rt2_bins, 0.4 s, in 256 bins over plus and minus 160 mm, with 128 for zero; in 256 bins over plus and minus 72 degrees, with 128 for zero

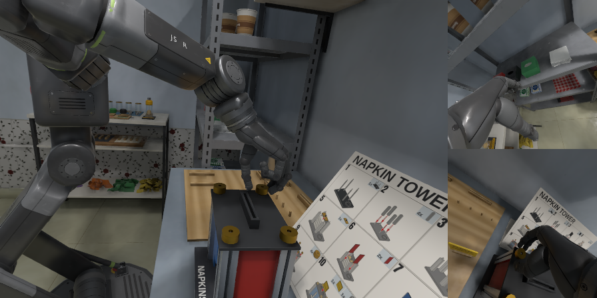R 328 -507 190, -1 0 -100, 90 -44 -1, 30, tips 15 24 124, 23 69 126, 6 69 125, -10 40 66, -21 39 60. L 338 426 400, 0 0 -100, -100 0 0, 96, tips 15 12 123, 21 -106 124, 4 -106 125, -13 -107 122, -28 -104 102. Base. Camera 39 -859 399, 46 83 -30, 88 -46 9

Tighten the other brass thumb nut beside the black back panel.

0 128 126 128 128 128 174 176 128 128 128 128 128 128 128 128 128 128 128 128 128 128 128 128 128 128 128 128 128 0 128 128 128 128 128 128 128 128 128 128 128 128 128 128 128 128 128 128
